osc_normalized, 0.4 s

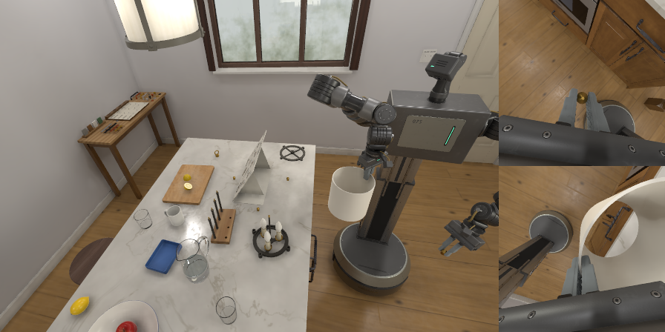R 388 -234 390, 0 0 -100, 71 -70 0, 3. L 528 94 185, 29 -38 -88, -78 -62 0, 16. Base. Camera 1282 -376 1153, -70 -32 -64, -34 94 -9

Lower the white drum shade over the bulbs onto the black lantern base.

[0.000, -0.006, -0.001, 0.000, 0.000, 0.000, 0.99, -0.001, -0.002, -0.002, 0.000, 0.000, 0.000, 1.00, 0.314, -0.015, -0.144]
